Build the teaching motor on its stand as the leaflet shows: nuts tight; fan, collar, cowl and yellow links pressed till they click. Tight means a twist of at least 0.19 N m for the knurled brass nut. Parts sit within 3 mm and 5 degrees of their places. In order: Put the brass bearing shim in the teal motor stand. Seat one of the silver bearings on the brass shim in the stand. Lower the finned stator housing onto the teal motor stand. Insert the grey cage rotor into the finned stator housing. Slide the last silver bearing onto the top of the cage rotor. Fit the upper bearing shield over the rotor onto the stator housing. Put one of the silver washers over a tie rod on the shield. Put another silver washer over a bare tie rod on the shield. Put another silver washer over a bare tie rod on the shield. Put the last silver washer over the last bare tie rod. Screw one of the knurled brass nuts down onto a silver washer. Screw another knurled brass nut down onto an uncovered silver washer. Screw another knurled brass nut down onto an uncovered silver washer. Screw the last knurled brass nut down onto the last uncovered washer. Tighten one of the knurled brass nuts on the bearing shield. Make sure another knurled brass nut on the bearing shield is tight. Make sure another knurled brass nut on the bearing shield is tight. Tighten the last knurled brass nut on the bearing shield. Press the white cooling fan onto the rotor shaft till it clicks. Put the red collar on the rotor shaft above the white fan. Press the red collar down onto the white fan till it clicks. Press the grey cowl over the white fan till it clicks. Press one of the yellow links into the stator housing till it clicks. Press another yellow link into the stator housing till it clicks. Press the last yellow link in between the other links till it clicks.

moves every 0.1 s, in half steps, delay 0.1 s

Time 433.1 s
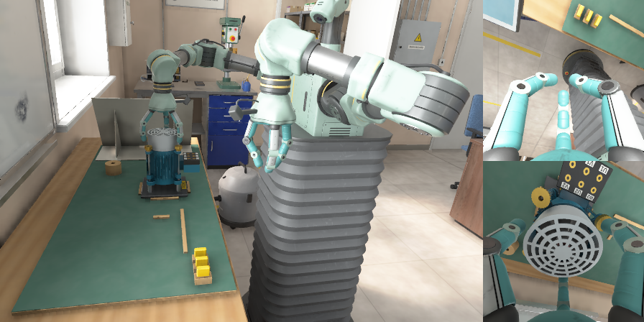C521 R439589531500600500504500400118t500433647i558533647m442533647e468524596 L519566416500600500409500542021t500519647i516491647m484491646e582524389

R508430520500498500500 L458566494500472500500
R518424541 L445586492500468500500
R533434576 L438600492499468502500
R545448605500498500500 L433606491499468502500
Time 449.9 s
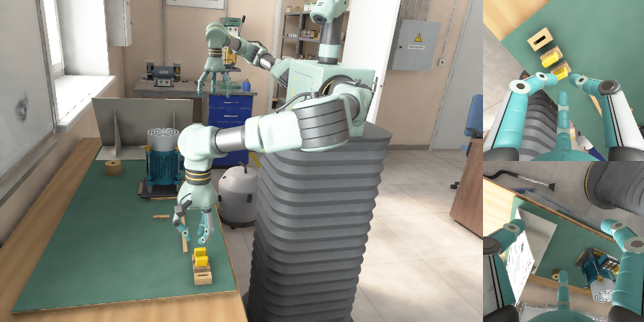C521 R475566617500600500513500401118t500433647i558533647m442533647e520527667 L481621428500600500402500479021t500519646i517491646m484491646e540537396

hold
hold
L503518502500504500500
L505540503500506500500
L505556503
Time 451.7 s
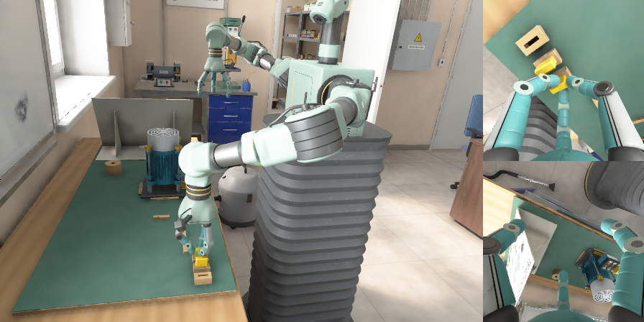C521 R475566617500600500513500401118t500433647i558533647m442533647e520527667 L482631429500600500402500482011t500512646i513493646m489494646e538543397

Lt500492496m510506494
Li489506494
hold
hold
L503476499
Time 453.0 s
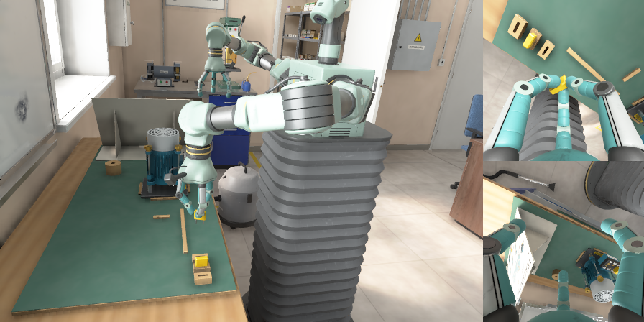C521 R475566617500600500512500401118t500433647i558533647m442533647e520527667 L479609446500600499404500528010t500512646i512493646m489494646e530530403

L482464623501600498500
L482468623501600498500
L483468621500600500500
L482468620502600501500m511505494
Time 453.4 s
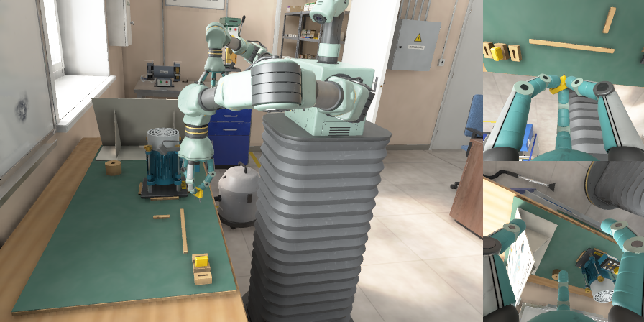C521 R475566617500600500513500401118t500433647i558533647m442533647e520527667 L475603467501600499436501577010t500512646i512493646m489494646e517523415

L481468622502600501500
L481468622501600498500
L481468622500600500500
L482468620502600501500
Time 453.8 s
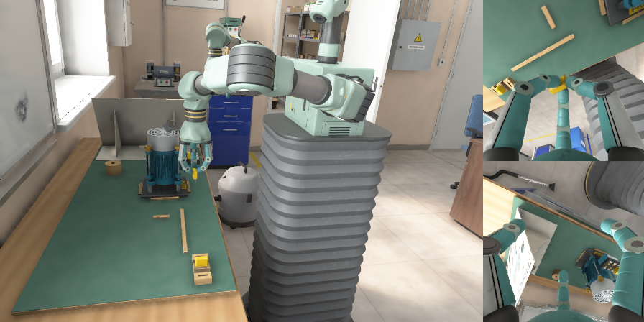C521 R475566617500600500513500401118t500433647i558533647m442533647e520527667 L472599485501600499483501599010t500512646i512493646m489493646e508519426

L483468621502600501500
L483468621502600501500
L483468621500600500500
L482468620500600500500
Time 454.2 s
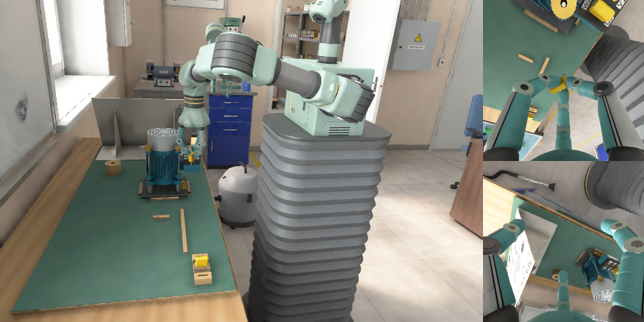C521 R475566617500600500513500401118t500433647i558533647m442533647e520527667 L468593509500600500547500588010t500512646i512493646m489493646e498514448

L482470620500600500500
L482474620503600499500i488505493
L484486620503598499500
L486506606502582501500
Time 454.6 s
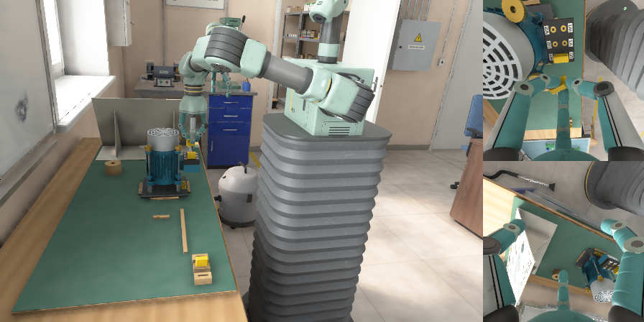C521 R475566617500600500513500401118t500433647i558533647m442533647e520527667 L465589527500600500585500553010t500512646i512493646m489493646e494512463

L488526589500562500500
L492540558500536500500
L496546531
L501534510
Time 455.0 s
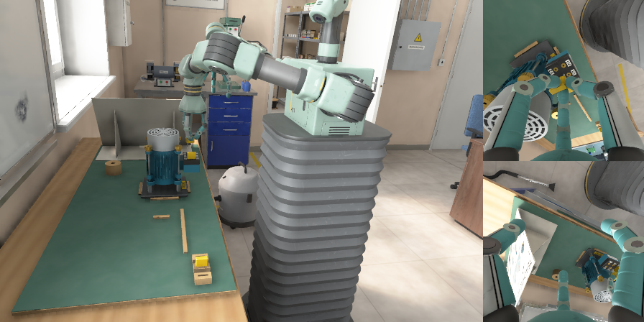C521 R475566617500600500513500401118t500433647i558533647m442533647e520526667 L462594542501600499598499521010t500512646i512493645m489493646e492516479

hold
L504502498501500503500
hold
hold
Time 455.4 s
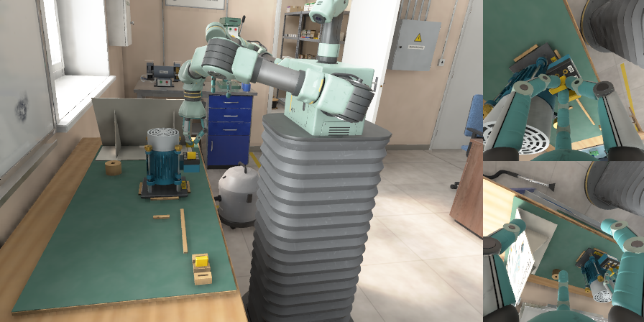C521 R475566617500600500513500401118t500433647i558533647m442533647e520526667 L462598542500600500598500520010t500512646i512493645m489493646e491519481

L506500499
L508504498500502500500
L508508498
L507510497
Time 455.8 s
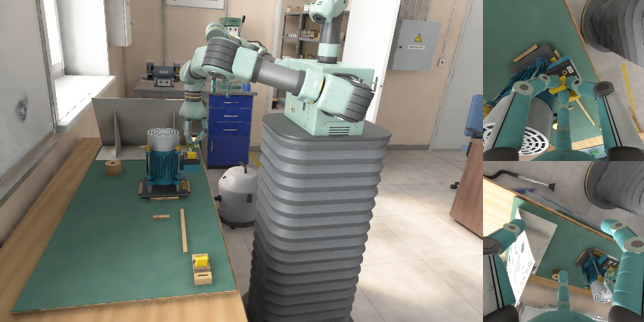C521 R475566617500600500512500401118t500433647i558533647m442533647e520526667 L463598543500600500598500520010t500512646i512493645m489493646e491519481

hold
hold
hold
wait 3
L502498497
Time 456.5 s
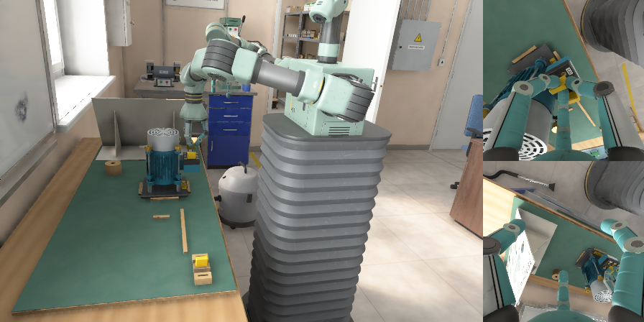C521 R475566617500600500513500401118t500433647i558533647m442533647e520526667 L463600542500600500598500519010t500512646i512493645m489493646e491520481

hold
L503498495
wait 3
Lt500494497i488505494m511505494
L503500499500502500500
L501506498500504500500
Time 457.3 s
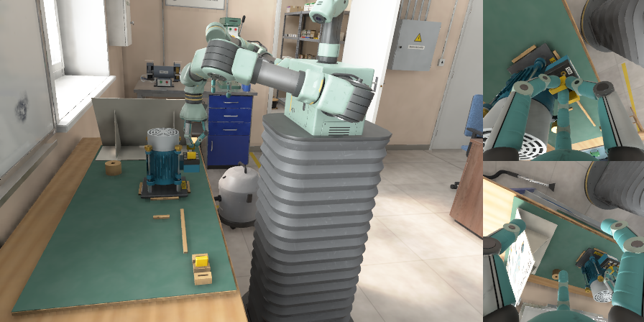C521 R475566617500600500513500401118t500433647i558533647m442533647e520526667 L463600542500600500598500519010t500512646i512493645m489493646e491520480

L501510498
L501512498
hold
L504502498
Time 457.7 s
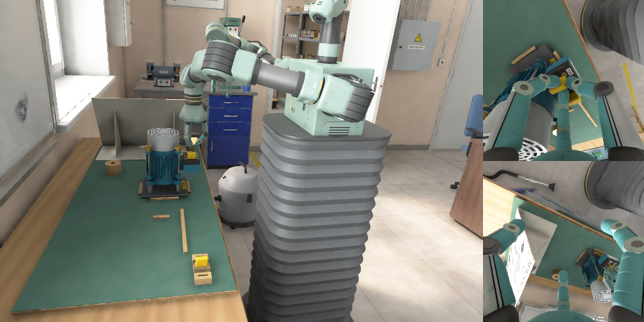C521 R475566617500600500513500401118t500433647i558533647m442533647e520526667 L463601542500600500598500518010t500512646i512493646m489493646e490521481

hold
hold
hold
L504498498t500491496i485507492m514506492
L504504498t500484491i477512485m523511484
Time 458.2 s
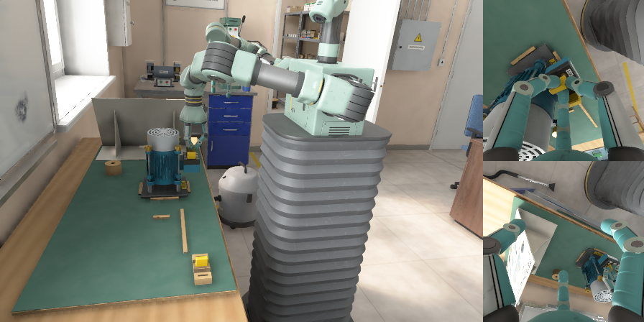C521 R475566617500600500513500401118t500433647i558533647m442533647e520526667 L463602542500600500598500518010t500512646i512493646m489493646e490521481

L504510498t500481489i473514481m526514480
L503512499m526514480
L503512499i473514480
L501510498m526513480
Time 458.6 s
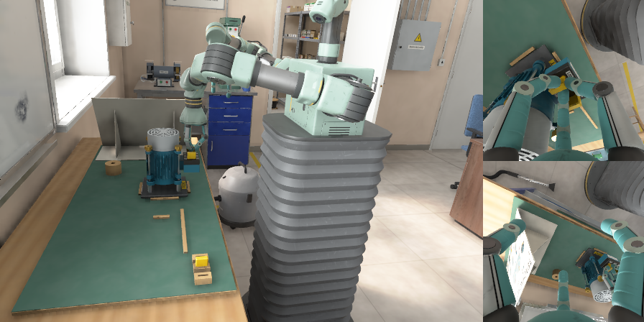C521 R475566617500600500513500401118t500433647i558533647m442533647e520526667 L463604542500600499598500518008t500511645i511493645m490494645e490522481

L502510497
L502514497
L502516497
L502516497
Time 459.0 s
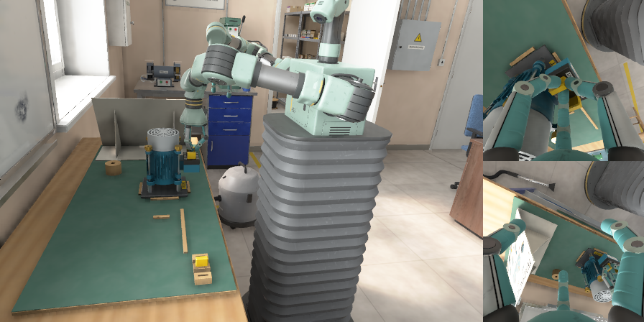C521 R476566617500600500512500401118t500433647i558533647m442533647e520526667 L463604542500600500598500518007t500511645i511494645m490494644e490523481

L502516497
L502516497i474513482m526512482
Lt500481488i475514482m524514482
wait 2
L501498498500500500500
Lt500485491i481511487m519510487
L502498497t500495497i493504496m507504496
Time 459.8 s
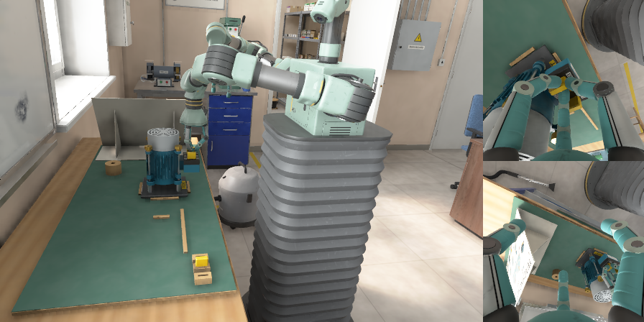C521 R475566617500600500512500401118t500433647i558533647m442533647e520526667 L463604542500600500598500518007t500511645i511494645m490495644e490523481

Lt500501500i500499500m500499500
Lt500501500i501499500m499499500
Lt500502500i502498500m498498500
hold
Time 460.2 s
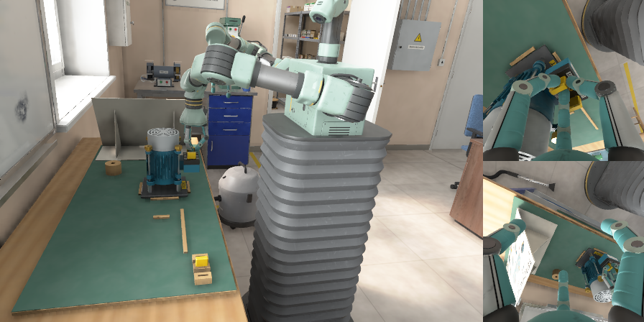C521 R475566617500600500513500401118t500433647i558533647m442533647e520526667 L463604542500600500598500518012t500513645i514494645m488494645e490523481

hold
hold
L503492499
L504472498500496500500
L504450493500486500500
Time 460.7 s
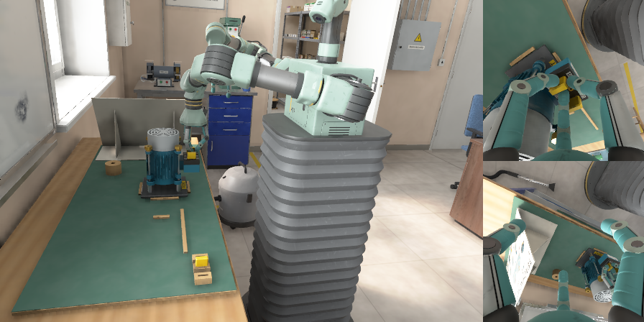C521 R475566617500600500513500401118t500433647i558533647m442533647e520526667 L463604542500600500598500518015t500515645i515492645m487493645e490522481

L516440470500462500500
L530448441500436500500t500502500m499500500
L545470408500420500500t500503501i501499501m498499501
L555492385500414500500t500503501m498498501
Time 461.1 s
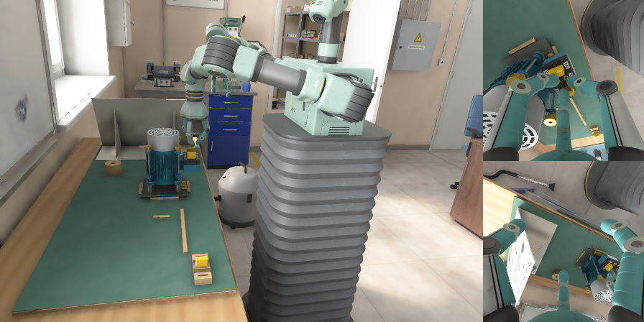C521 R475566617500600500512500401118t500433647i558533647m442533647e520526667 L466596537500600500591500541016t500516645i515492645m486493645e492516472

L561510374501412498500t500502501m498498501
L562520373501412498500i501499501
L561526374500412500500m499499501
L559526373500412500500t500501500
